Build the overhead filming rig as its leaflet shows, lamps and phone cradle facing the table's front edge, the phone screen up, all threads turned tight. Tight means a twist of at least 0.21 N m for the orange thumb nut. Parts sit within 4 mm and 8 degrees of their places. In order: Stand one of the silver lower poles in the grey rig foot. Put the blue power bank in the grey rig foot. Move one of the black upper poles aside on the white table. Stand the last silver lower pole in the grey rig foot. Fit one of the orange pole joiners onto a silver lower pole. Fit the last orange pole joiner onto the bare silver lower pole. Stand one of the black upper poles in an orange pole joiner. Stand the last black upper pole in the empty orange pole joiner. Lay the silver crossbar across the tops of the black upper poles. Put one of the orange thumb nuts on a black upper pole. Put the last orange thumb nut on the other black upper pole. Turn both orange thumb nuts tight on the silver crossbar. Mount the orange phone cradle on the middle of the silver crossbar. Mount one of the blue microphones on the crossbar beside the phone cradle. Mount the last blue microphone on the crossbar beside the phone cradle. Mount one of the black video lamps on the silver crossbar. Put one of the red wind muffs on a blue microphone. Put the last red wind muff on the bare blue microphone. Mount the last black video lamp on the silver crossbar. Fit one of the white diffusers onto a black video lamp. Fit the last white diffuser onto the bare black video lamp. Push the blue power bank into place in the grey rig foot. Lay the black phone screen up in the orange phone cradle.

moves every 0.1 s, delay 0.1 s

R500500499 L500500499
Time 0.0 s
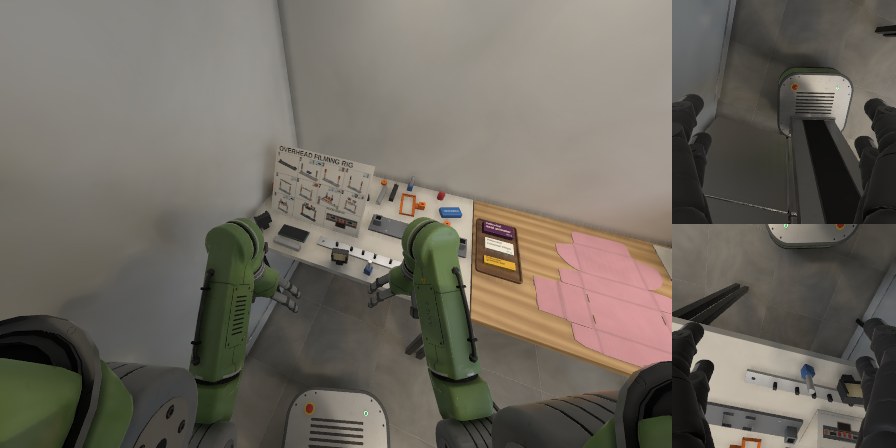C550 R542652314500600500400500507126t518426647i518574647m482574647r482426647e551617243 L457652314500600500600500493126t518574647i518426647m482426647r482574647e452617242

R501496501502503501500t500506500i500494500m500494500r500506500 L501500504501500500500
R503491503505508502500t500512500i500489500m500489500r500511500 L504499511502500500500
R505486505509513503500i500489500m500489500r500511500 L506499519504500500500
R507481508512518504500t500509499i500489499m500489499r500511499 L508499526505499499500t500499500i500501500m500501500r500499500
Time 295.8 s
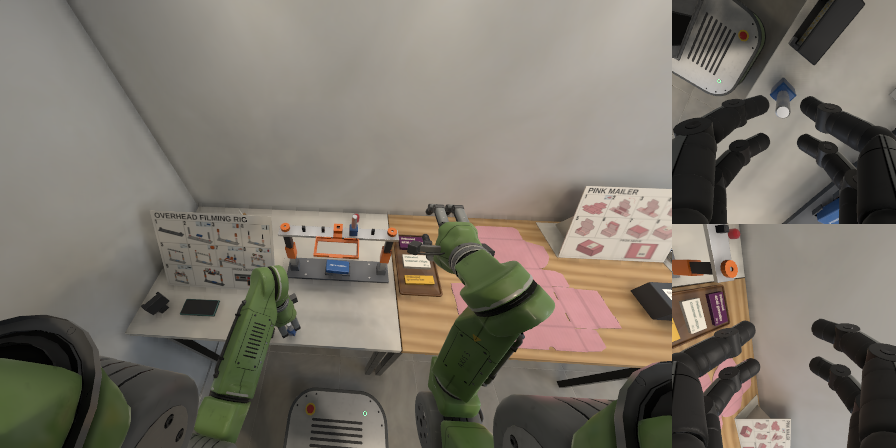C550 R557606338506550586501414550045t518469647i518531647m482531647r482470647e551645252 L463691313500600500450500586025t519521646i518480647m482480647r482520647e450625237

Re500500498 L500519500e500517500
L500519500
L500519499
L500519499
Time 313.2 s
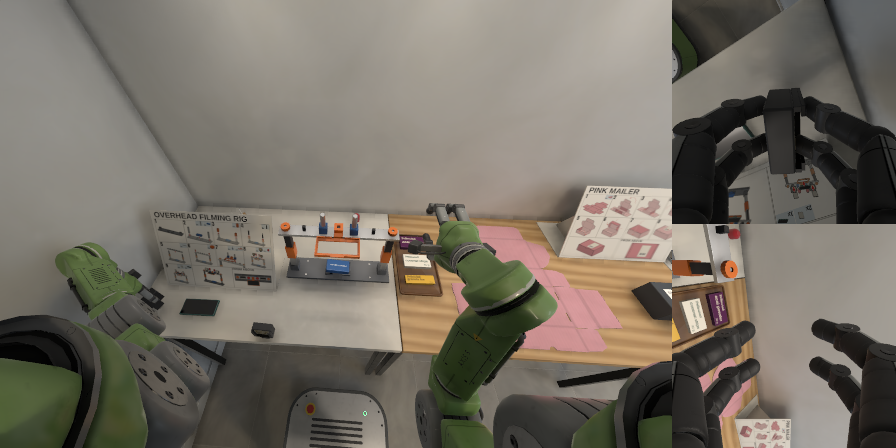C550 R557605337506550586501414550045t518469647i518531647m482531647r482470647e552645253 L345695331500600500417500556024t519520646i518480646m482483646r482515645e405617285

L510477514504495502500
L515466522507492503500
L518460527508491503500
L519456530508490503500
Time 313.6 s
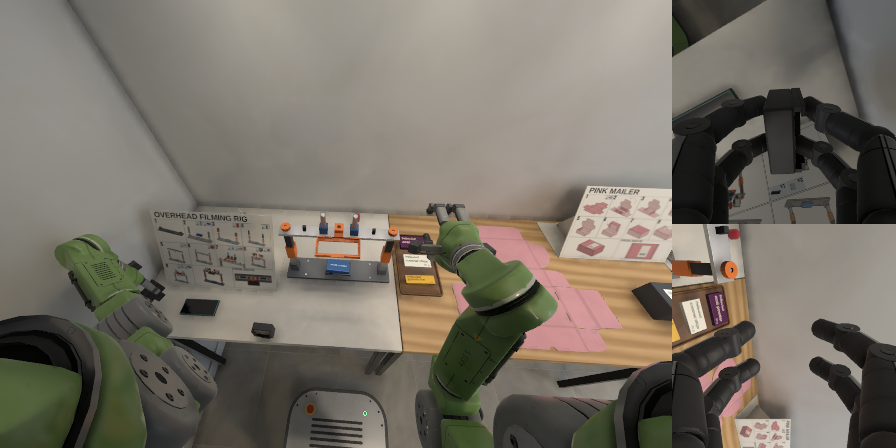C550 R557605337506550586501414550045t518469647i518531647m482531647r482470647e552645253 L348687337497600506413495550024t519520646i518480646m482483646r482515645e410618284

L519456530509490503500
L519457530509490503500
L519457530509490502500
L518457530508490501500e509489508
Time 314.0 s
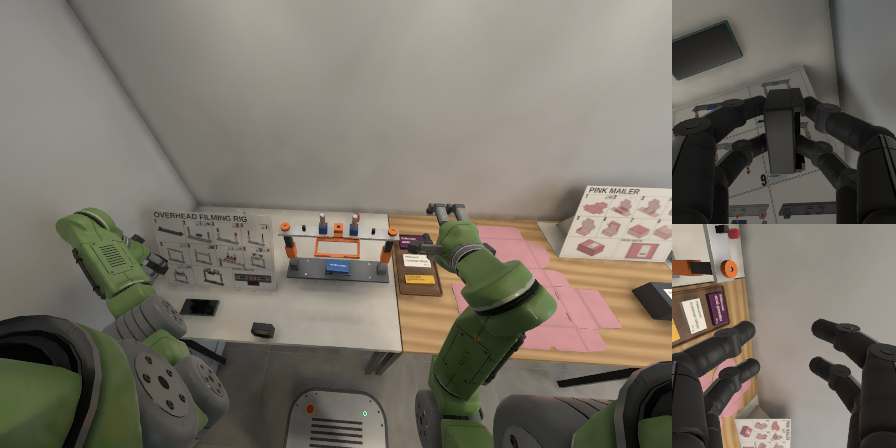C550 R557605337506550586501414550045t518469647i518531647m482531647r482470647e552645253 L357666352489598519407483532024t519520646i518480646m482483646r482514645e418616286

L518456530508490501500e508487510
L519456530509490501500
L520456530509490501500
L519456530508490500500r500470484
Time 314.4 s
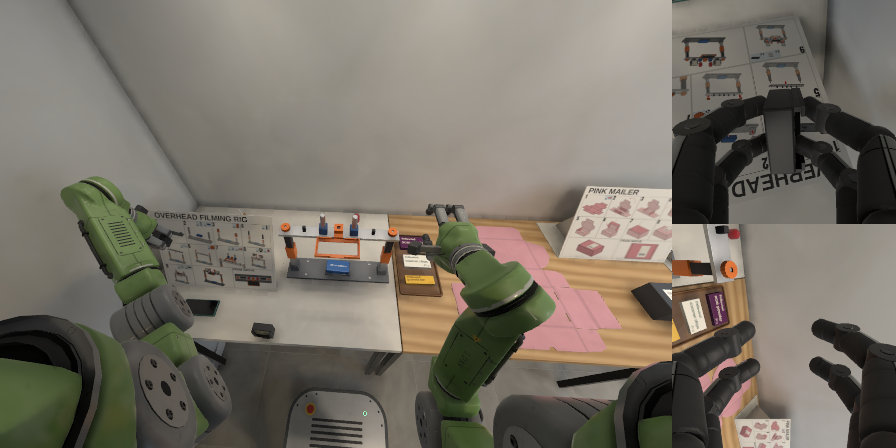C550 R557606337506550586501413550045t518469647i518531647m482531647r482470647e552645252 L364648366484594529404479515024t519520646i518480646m482483646r482514645e421612291

L519457529507490499500
L520458529508491499500
L522461527508491499500
L529467523507491498500
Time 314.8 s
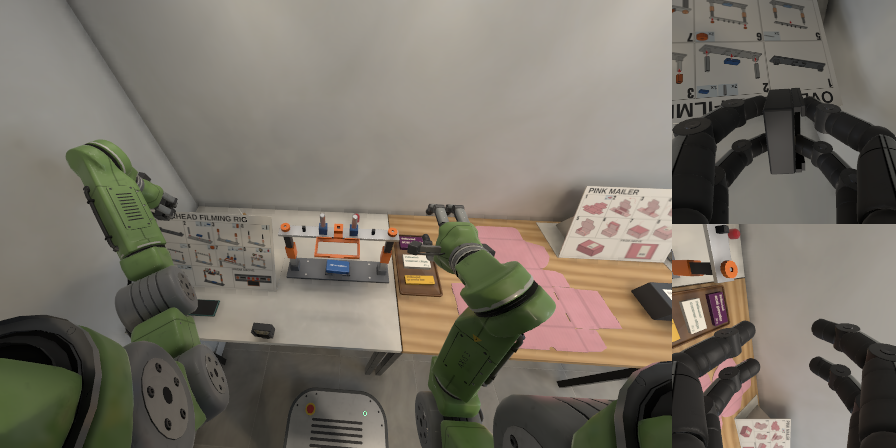C550 R557606337506550586501414550045t518469647i518531647m482531647r482470647e552645252 L371632378480591536402478501024t519520646i518480646m482483646r482515645e422607296

L536474519506490498500
L543482514506490497500
L549488510505491496500
L552494507505491496500
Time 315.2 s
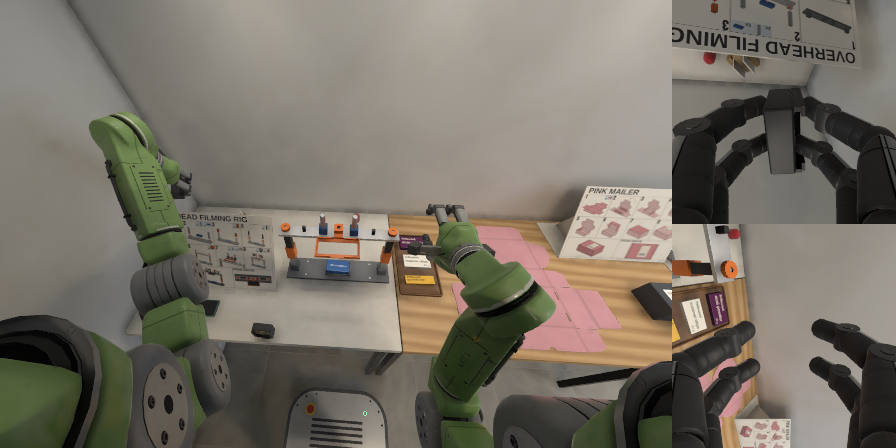C550 R557606337506550586501414550045t518469647i518531647m482531647r482470647e552645252 L389620388477588542403483482024t519520646i518480646m482483646r482515645e431605301

L555496506505491496500
L556497506504490496500
L556498506503490496500
L556498506503490495500
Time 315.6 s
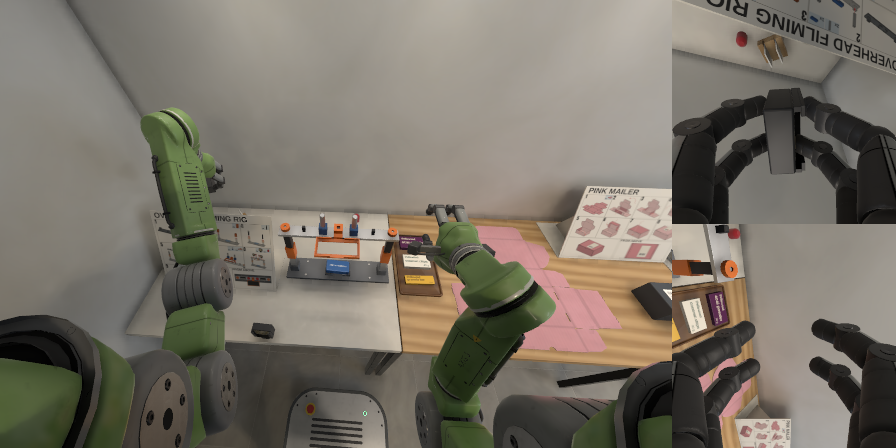C550 R557606337506550586501414550045t518469647i518531647m482531647r482470647e552645252 L409619391476587544406489469024t519520646i518480646m482483646r482515645e440608301

L556497506502491494500e525497505
L556498505501491494500e525494506
L556498505501490494500e525493508
L556497506501490494500e525492510
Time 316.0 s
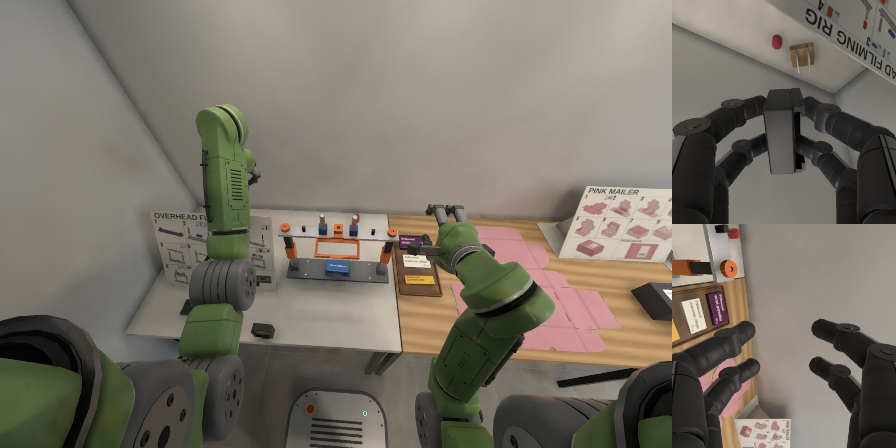C550 R557606337506550586501413550045t518469647i518531647m482531647r482470647e551645251 L436619394476587543412498453024t519520646i518480646m482483646r482515645e453607304

L555497506501490493500e525490512
L555497506500490493500e525488513
L555498505499490493500e525487514
L555497506499490493500t500473487i500536480r500471485e526484515
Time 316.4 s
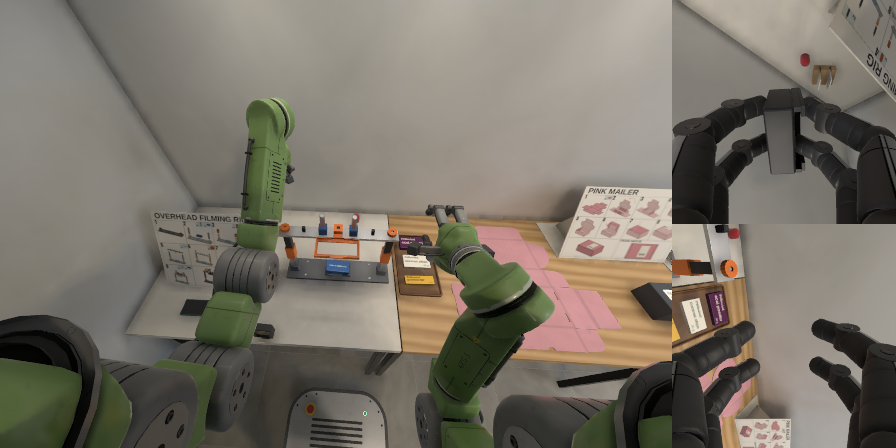C550 R557607337506550586501414550045t518469647i518531647m482531647r482470647e551645251 L460618397478589539420506440024t519520646i518480646m482483646r482515645e464602309

L555497506498489493500e526482515
L555497505498489493500e527480516
L555497505498489493500e526479516
L555497506497489492500e526474517
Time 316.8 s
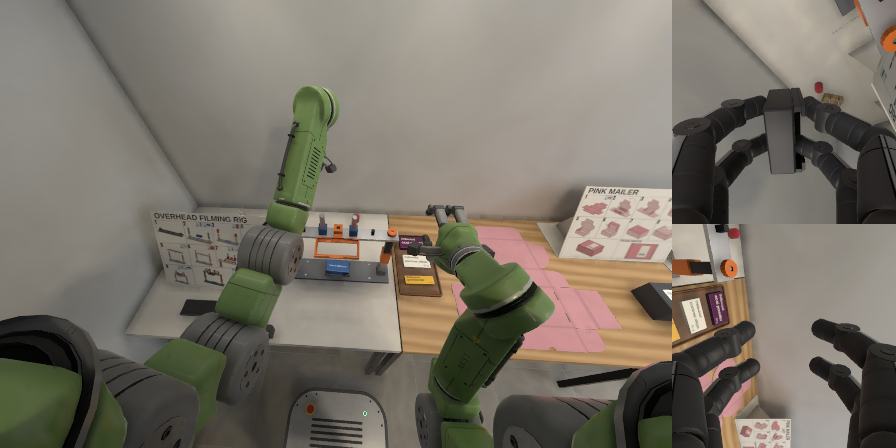C550 R557607337506550586501414550045t518469647i518531647m482531647r482470647e551645251 L485617399480593532433511427024t519520646i518480646m482483646r482515645e476594315

L554497506496489492500
L554497507497490492500
L553497505497489492500
L546500494496489492500
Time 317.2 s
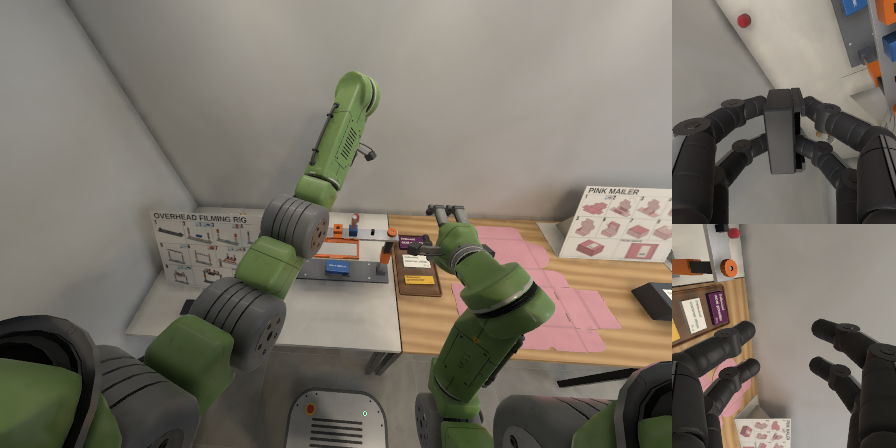C550 R557606337506550586501414550045t518469647i518531647m482531647r482470647e551645251 L506617402485596525446513417024t519520646i518480646m482483646r482515645e485583320

L537505482495489492500
L527512467495488492500
L518516456494488492500
L514519450493488492500
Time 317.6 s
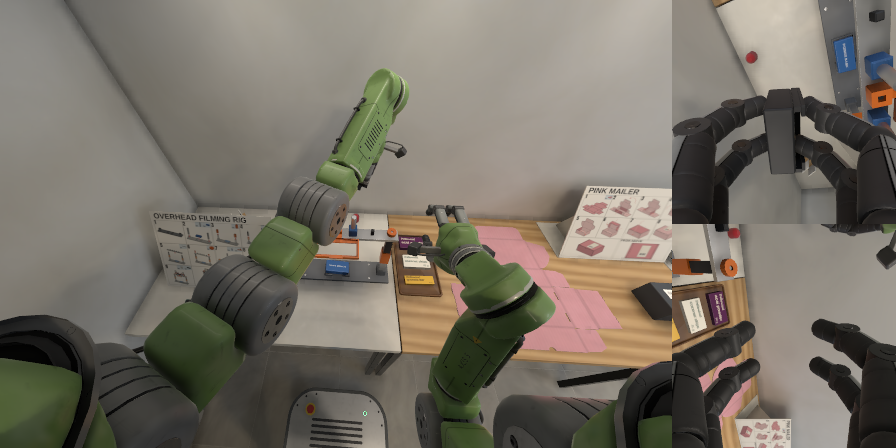C550 R557607337506550586501414550045t518469647i518531647m482531647r482470647e551645251 L524620392492599514465511407024t519520646i518480646m482483646r482515645e492584318

Re500500502 L513518450492488493500e497525478
Re500501502 L511516456493490495500e497514479
L509513464494492496500e496508482
Re500500499 L506509475495494497500e497503488
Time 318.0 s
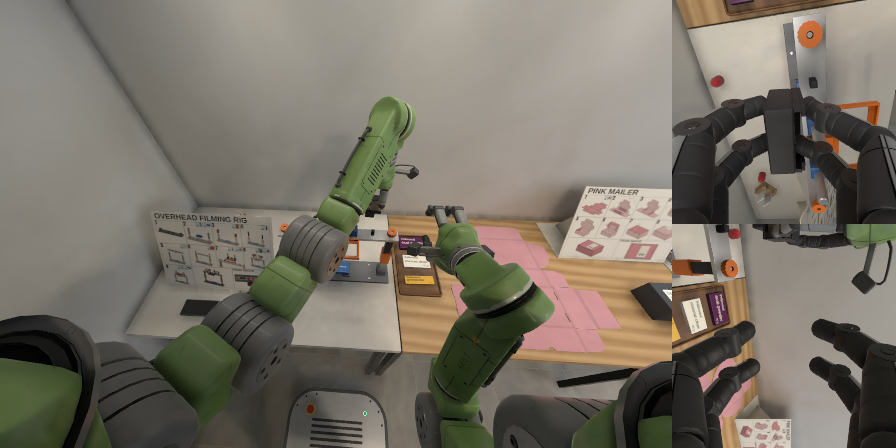C550 R557607337506550586501414550045t518469647i518531647m482531647r482470647e551646252 L530628375499600505480505402024t519520646i518480646m482483646r482515645e491592311

L503505485497496498500
L500502493
L499500497499500500500
hold
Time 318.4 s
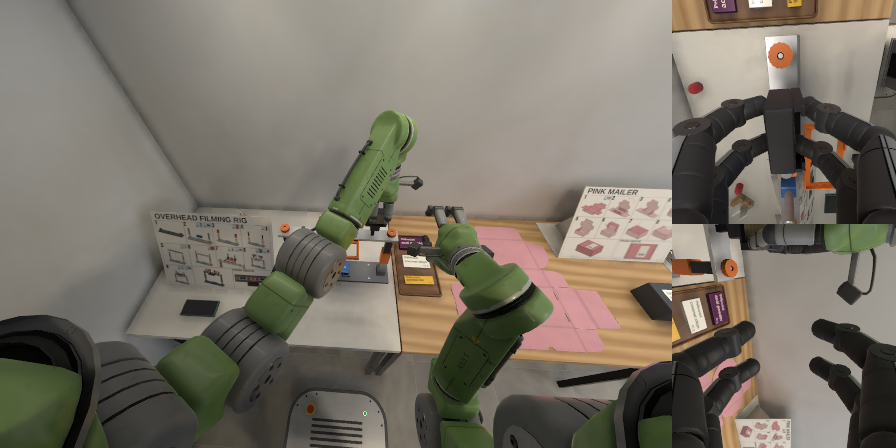C550 R557607337506550586501414550045t518469647i518531647m482531647r482470647e551646251 L532631368502600501487501401024t519520646i518480646m482483646r482515645e490594307

hold
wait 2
L498499498
L497499498
Lt499473487m501533483r501471486
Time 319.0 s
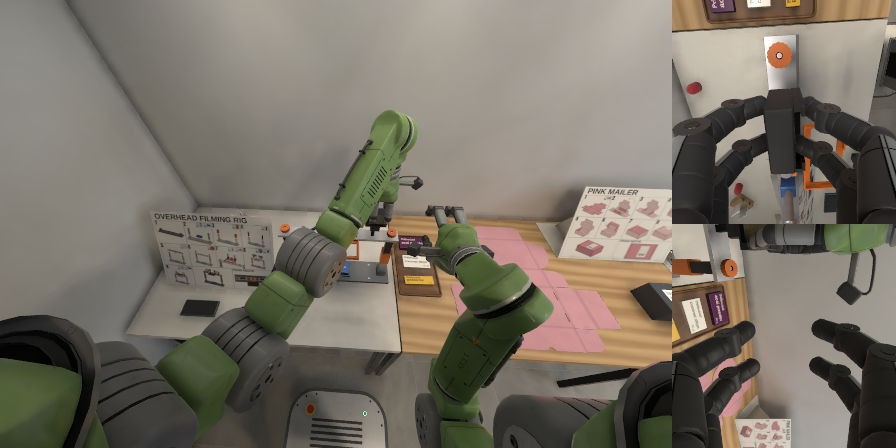C550 R557607337506550586501414550045t518469647i518531647m482531647r482470647e551646251 L532631367502600500486500401024t519520646i518480646m482483646r482515645e490593307

L498499499
hold
hold
L498504500
L498509500499500500500
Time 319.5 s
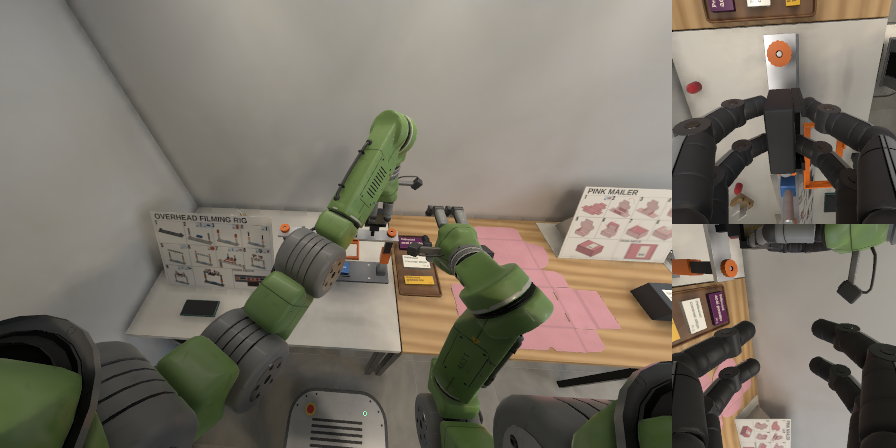C550 R557607337506550586501414550045t518469647i518531647m482531647r482470647e551646251 L532631367502600500486500401024t518520646i518480646m482483646r482515645e490593307

L498509500
L498507500
L498506499
L499506498
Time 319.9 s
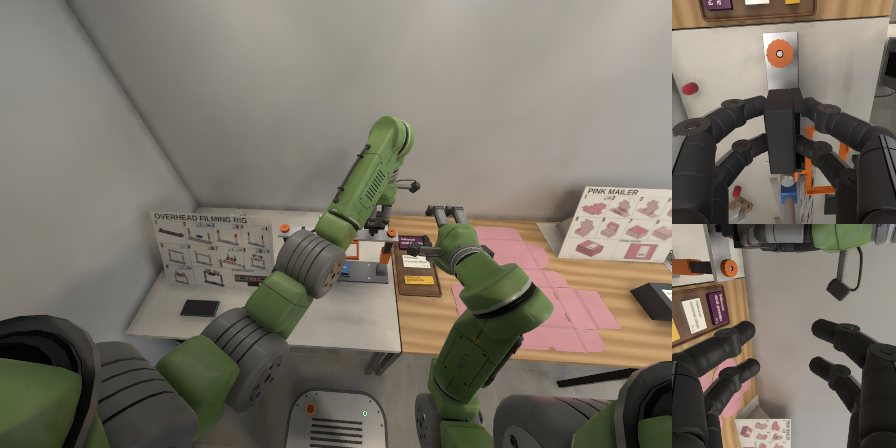C550 R557607337506550586501414550045t518469647i518531647m482531647r482470647e551646251 L532635368502600499486499401024t518520646i518480646m482483646r482514645e490596307

hold
hold
hold
L498499499
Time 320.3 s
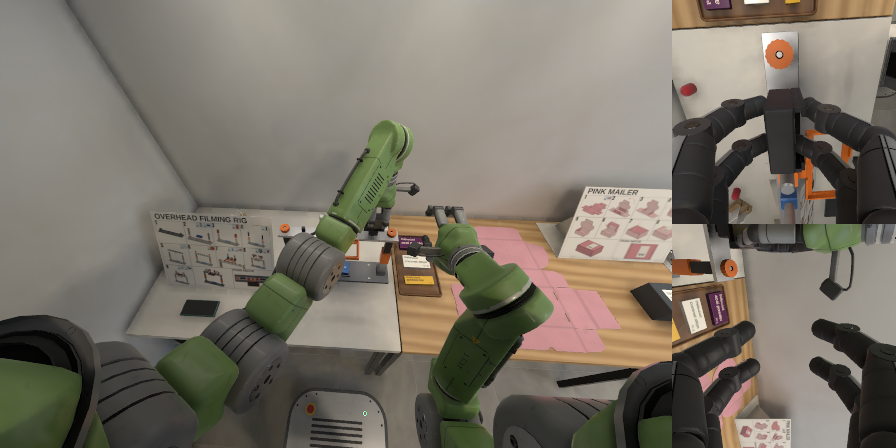C550 R557607337506550586501414550045t518469647i518531647m482531647r482470647e551646251 L532637368502600499486499401024t518520646i518480646m482483646r482514645e490597307

hold
hold
hold
L499503499
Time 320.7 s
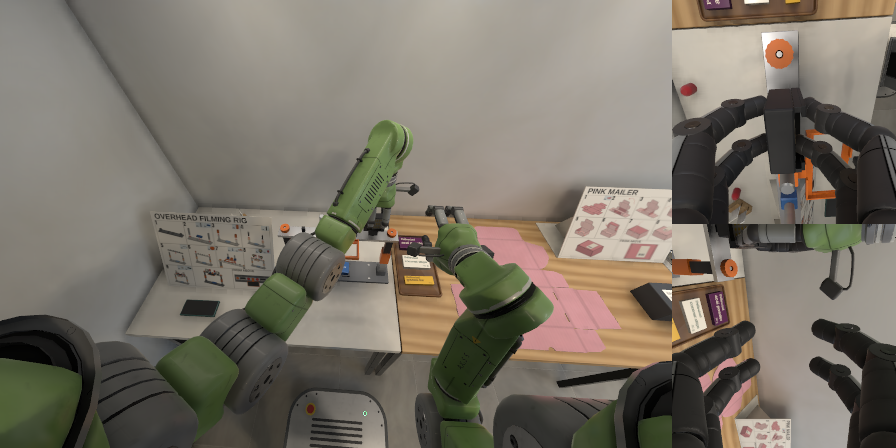C550 R557607337506550586501414550045t518469647i518531647m482531647r482470647e551646251 L531637368502600499486499401024t518520646i518480646m482483646r482515646e490597307

L499508499
L499509499
L499508498t500479491i500528487m500526488r500478490
Lt500493498i500510497m500509497r500492498
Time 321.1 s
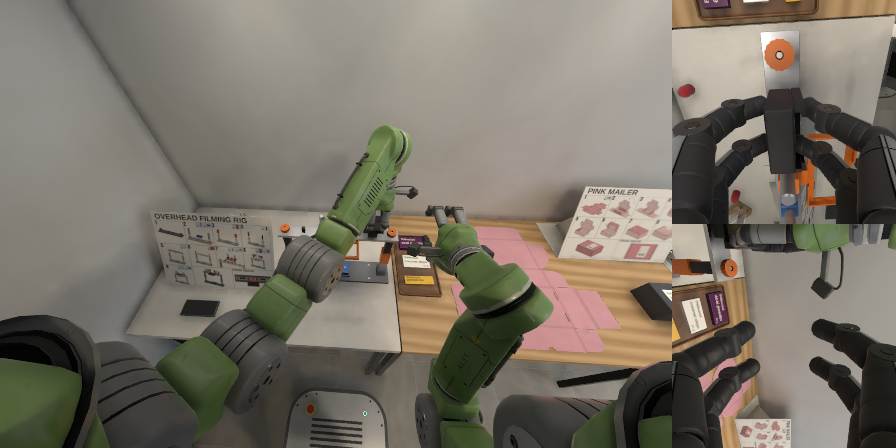C550 R557607337506550586501414550045t518469647i518531647m482531647r482470647e551646251 L532640368502600499486499401024t518520646i518480646m482483646r482515646e490599307

Lt500501500i500499500m500499500r500501500
Lt500501500i500499500m500499500r500501500
Lt500502500i500499500m500499500r500502500
Lt500502500i500499500m500499500r500502500
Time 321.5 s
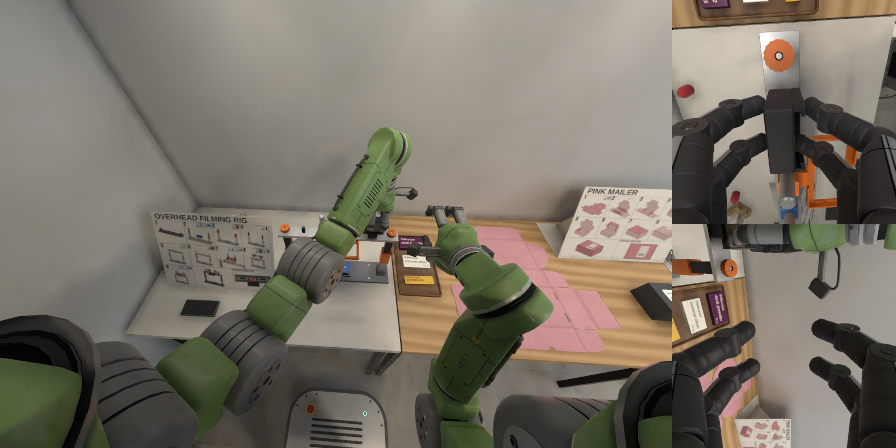C550 R557607337506550586501413550045t518469647i518531647m482531647r482470647e551646251 L532640368502600499486499401028t518522646i518478646m482480646r482516646e489600307

Lt500505500i500496500m500494500r500507500
Lt500505500i500495500m500493500r500509500
L499499499t500503500i500497500
Lt501500500m500497500
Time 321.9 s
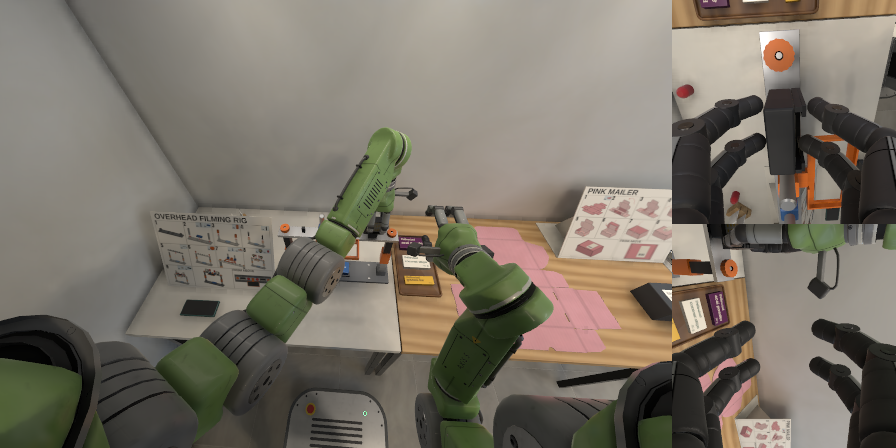C550 R557607337506550586501414550045t518469647i518531647m482531647r482470647e551646251 L532641368502600499486499401037t518527647i518474646m482475647r482523646e489600307

L499498499t500499500
L499492499
L499485499
L499476499
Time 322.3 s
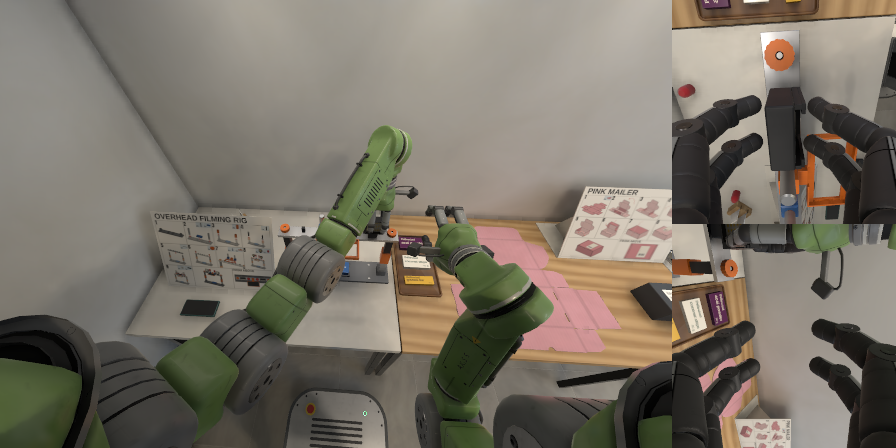C550 R557607337506550586501414550045t518469647i518531647m482531647r482470647e551646251 L532638368502600499486499401037t518527647i518474646m482473647r482526646e490598307

L498470498500501501500t500503500i500497500m500497500r500504500
Re500501501 L498470498500503501500t500504500i500496500m500496500e501471501
Re500501501 L499473498500505500500e500471500
Re500501501 L499480498500504500500e500479500
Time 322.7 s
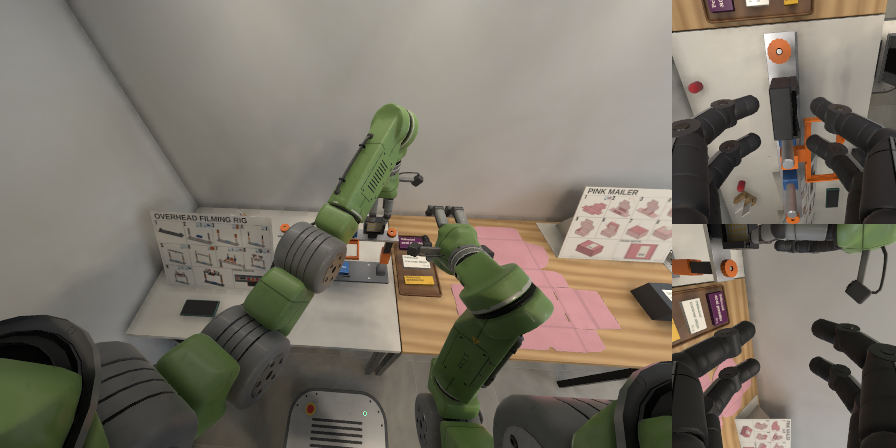C550 R557607337506550586501413550045t518469647i518531647m482531647r482470647e551646251 L532626368501600499482499402043t518530647i518470647m482470647r482529646e490587307

L499486499500503500500
hold
hold
hold
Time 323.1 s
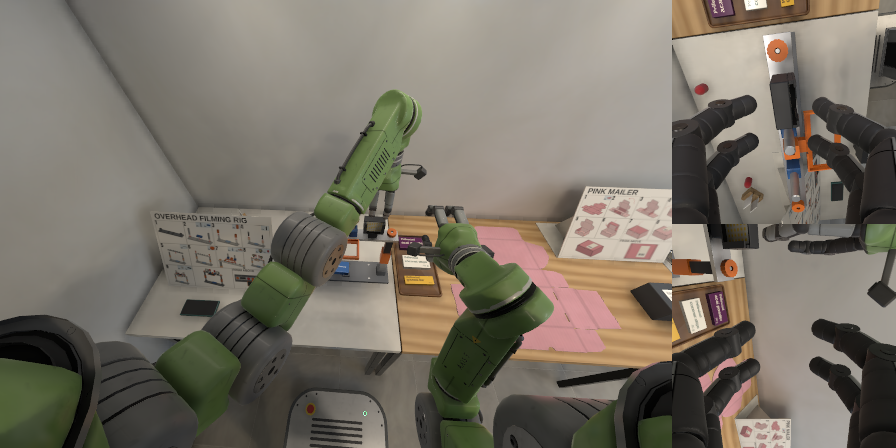C550 R557607337506550586501414550045t518469647i518531647m482531647r482470647e551646251 L532622368501600499480499402045t518530647i518470647m482470647r482530646e490584307

hold
hold
B502504500
B506512500
B511521500
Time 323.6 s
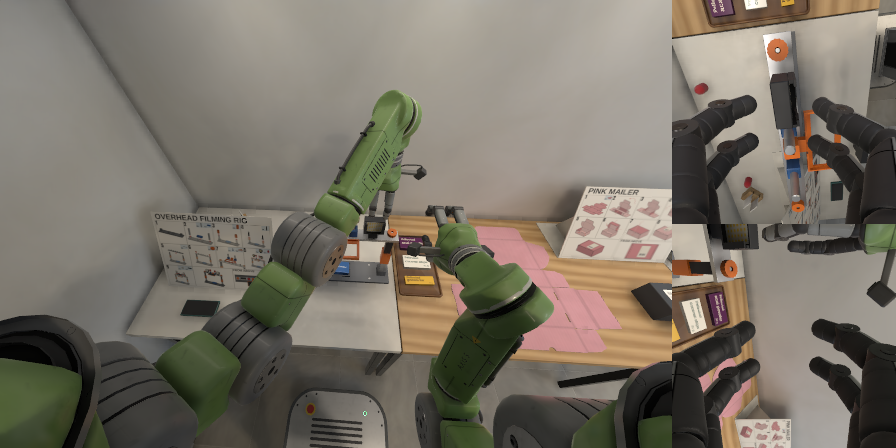C550 R556607337506550586502413550045t518469647i518531647m482531647r482470647e549646253 L531622368501600499480500402045t518530647i518470647m482470647r482530646e488584308

B515529500
L493500502 B519537500
B523543500
B526549501
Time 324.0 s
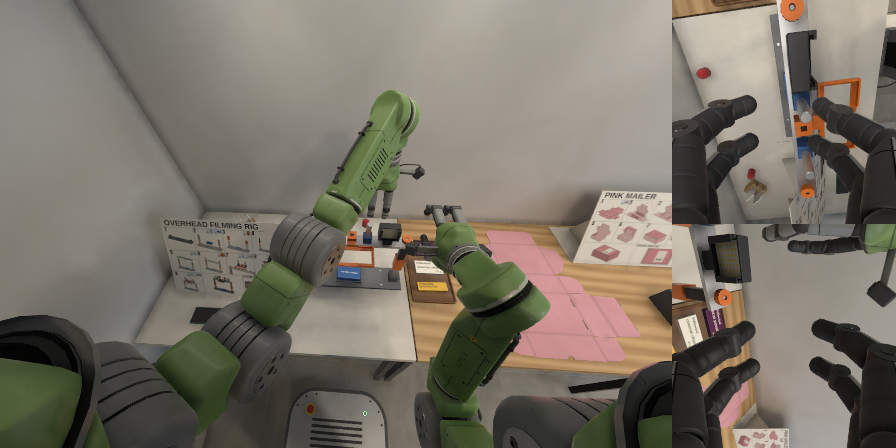C550 R556607338506550586501413550045t518469647i518531647m482531647r482470647e550646252 L531622368501600499480499402045t518530647i518470647m482470647r482530646e489584308

B527553501
B529557500
B531559500
B532561500
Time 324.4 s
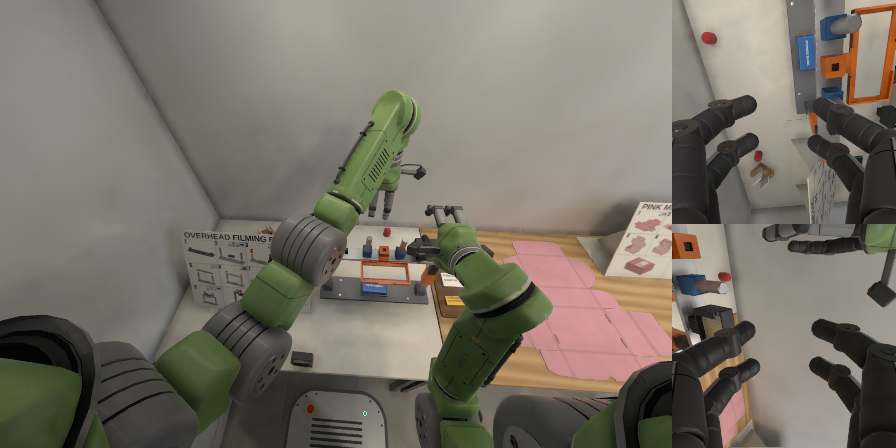C550 R556607337506550586501413550045t518469647i518531647m482531647r482470647e550646252 L531622368501600499480499402045t518530647i518470647m482470647r482530646e490584308

B532561501
B531560501
B530558501
B528554500
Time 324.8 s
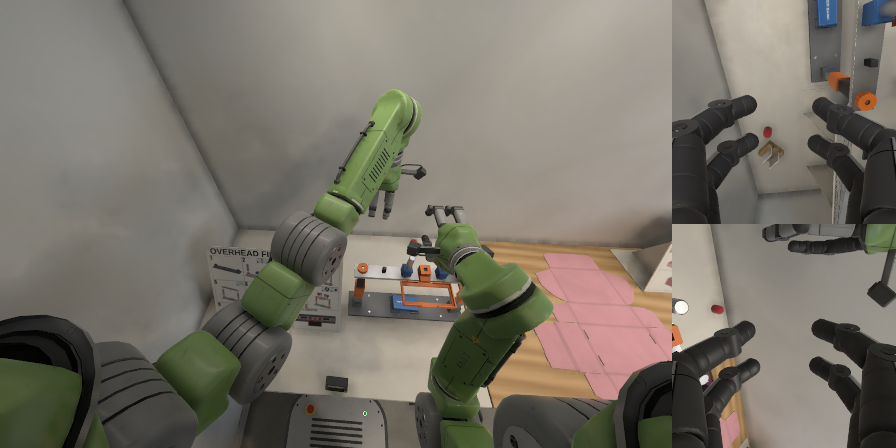C550 R557607337506550586501414550045t518469647i518531647m482531647r482470647e552646251 L532622368501600499480499402045t518530647i518470647m482470647r482530646e491584307

B526550500
B523544500
B519537500
B515530500
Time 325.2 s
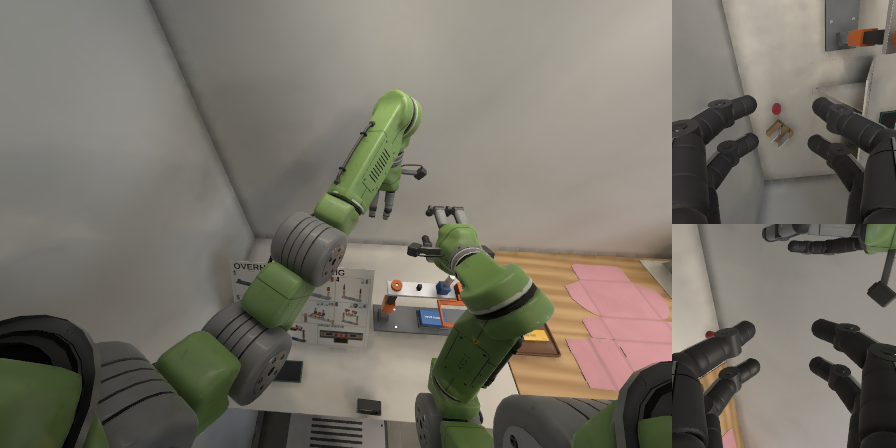C550 R557607337506550586501414550045t518469647i518531647m482531647r482470647e554646249 L532622368501600499480499402045t518530647i518470647m482470647r482530646e493584305

B511522500
B507514500
hold
hold
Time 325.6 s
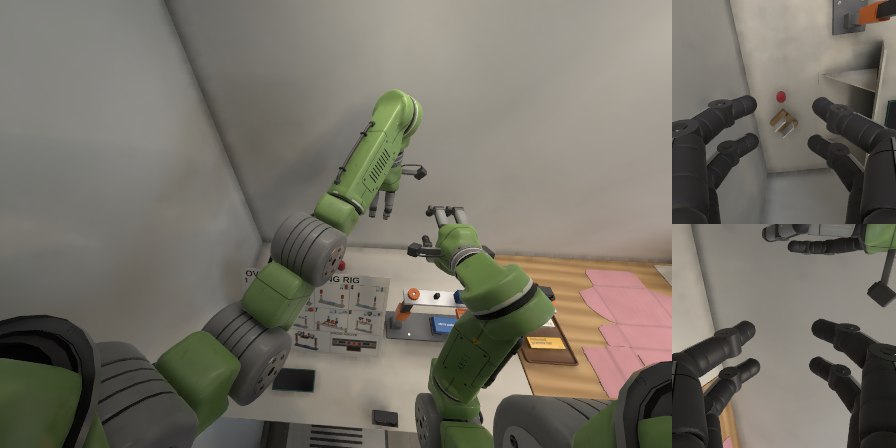C551 R557607337507550586501414550045t518469647i518531647m482531647r482470647e552646250 L532622367501600499480499402045t518530647i518470647m482470647r482530646e492584306

hold
L498510499500502500500 B500501500
L491524501500505500500
L485537502500508500500
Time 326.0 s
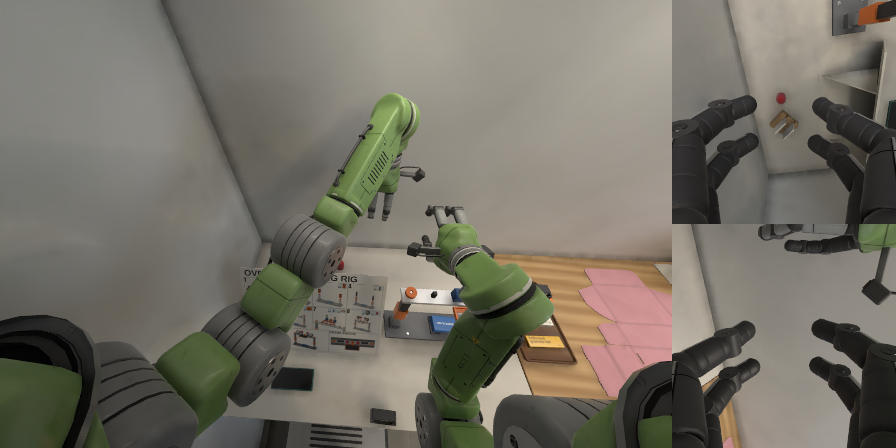C550 R556607337506550586501413550045t518469647i518531647m482531647r482470647e550646252 L530627368501600499476499403045t518530647i518470647m482470647r482530646e488588308

L483544502500510500500
L485548501500511500500
L487549500501511500500
L487548500501510500500
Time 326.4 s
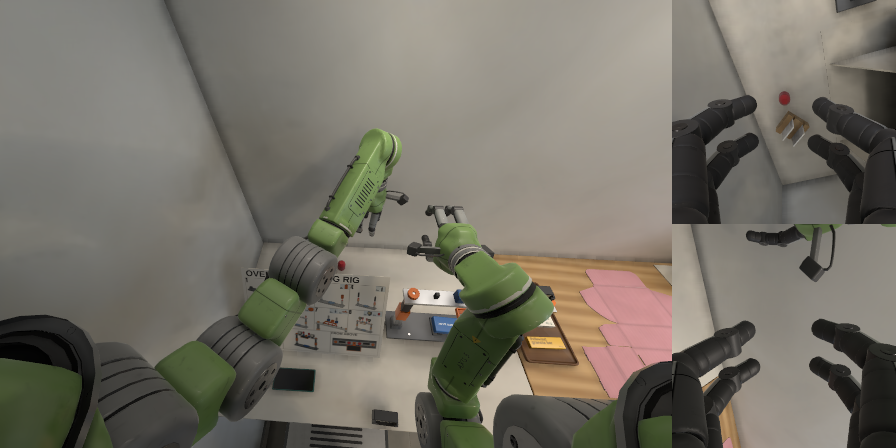C550 R557607337506550586501414550045t518469647i518531647m482531647r482470647e551646251 L525647369501600499461499408045t518530647i518470647m482469647r482530646e486602305

L486548500501510500500e490525494
L486547500501511500500
L485548501501511500500
L485548501500511500500
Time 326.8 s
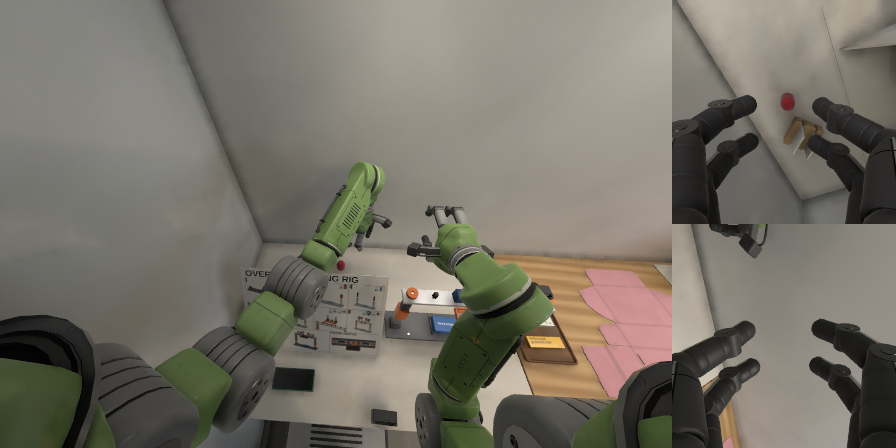C550 R557607337506550586501414550045t518469647i518531647m482531647r482470647e551646251 L519666370500600499449500414045t518530647i518470647m482469647r482530646e482611303

L485548501500510500500
L486547501501510500500
L486546501501510500500
L488540501501509500500
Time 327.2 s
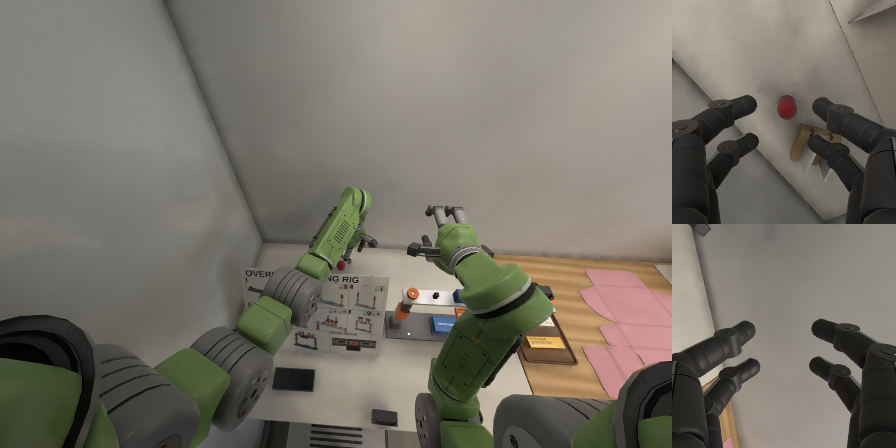C550 R557607337506550586501414550045t518469647i518531647m482531647r482470647e551646251 L514687370500600499436499423045t518530647i518470647m482469647r482530646e479619302

L490532500501508500500
L493522499501505499500
L495513499501503499500
L497506499
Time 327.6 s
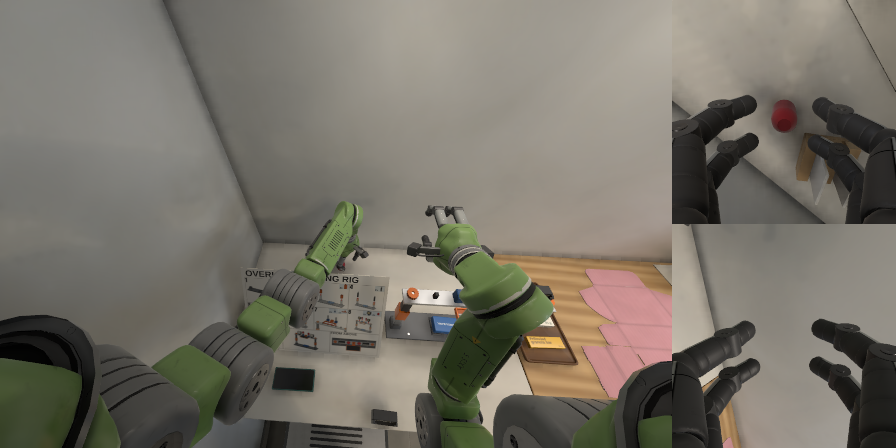C550 R557607337506550586501414550045t518469647i518531647m482531647r482470647e551646251 L510700371500600500429500430045t518531647i518470647m482469647r482530646e477623303

hold
hold
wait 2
L500499500
hold
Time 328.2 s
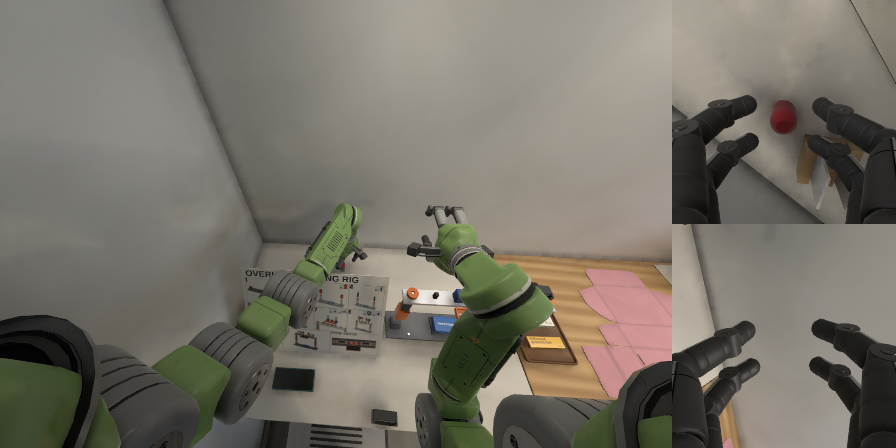C550 R557607337506550586501414550045t518469647i518531647m482531647r482470647e551646251 L510701371500600500428500431045t518531647i518470647m482469647r482530646e477623303

hold
L500499499
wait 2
L499507499
L499515499
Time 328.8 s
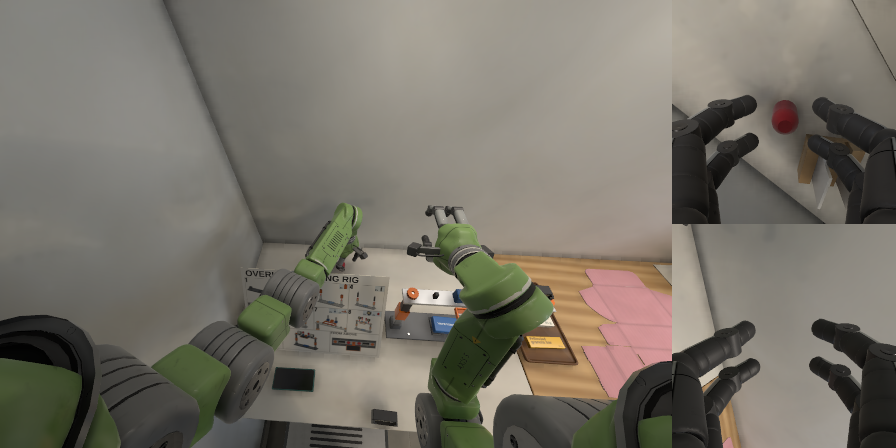C550 R557607337506550586501414550045t518469647i518531647m482531647r482470647e551646251 L510702371500600500428500431045t518531647i518470647m482469647r482530646e477623303

L499518499
L499518499
L498518499
L499517499
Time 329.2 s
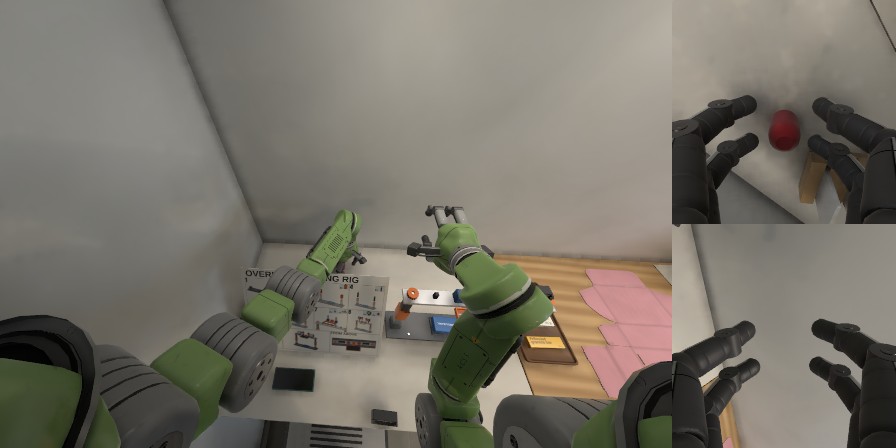C550 R557607337506550586501414550045t518469647i518531647m482531647r482470647e551646251 L510710371500600500428500431045t518531647i518470647m482469647r482530646e478623305

L499510498
hold
hold
L499499499t500497500i500503500m500503500r500498500
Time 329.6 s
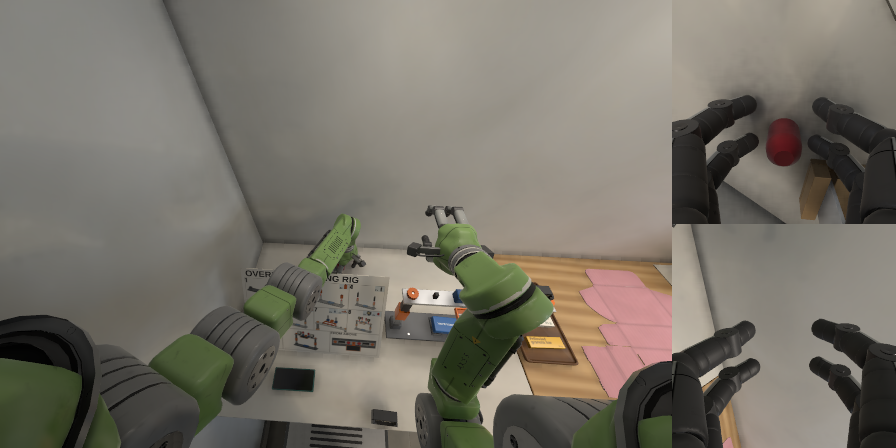C550 R557607337506550586501414550045t518469647i518531647m482531647r482470647e551646251 L510714371500600500428500431045t518531647i518470647m482469647r482530646e479622306

Lt500492500i500508500m500505500r500492500
Lt500495500i500505500m500505500r500491500
Lt500495500i500505500m500505500r500496500
Lt500496500i500505500m500505500r500496500
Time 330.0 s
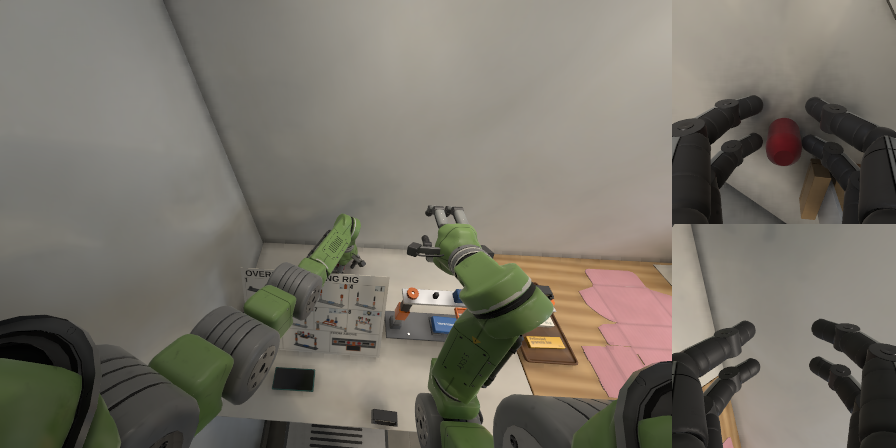C550 R557607337506550586501414550045t518469647i518531647m482531647r482470647e551646251 L510714371500600500428500431033t518524647i518475646m482474647r482523646e479622306

Lm500505500
Lt500494499i500508498m500509498r500491498
Lt500499500i500501500m500502500r500499500
L499498499t500495499i500507498m500508498r500493498
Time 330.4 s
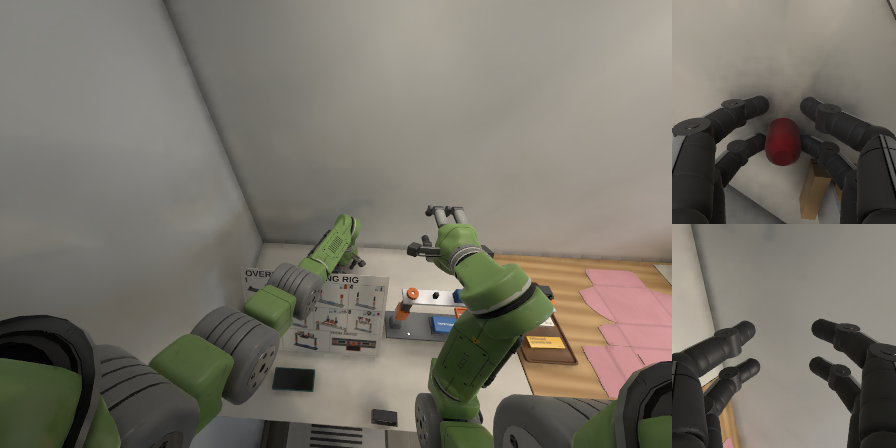C550 R557607337506550586501414550045t518469647i518531647m482531647r482470647e551646251 L510714371500600500428500431021t518519646i518482646m482478647r482521646e479622306

L499492499t500502500i500498501m500501500r500500501
L499485499m500502500
L500482499t500503501
L500483499r500498500
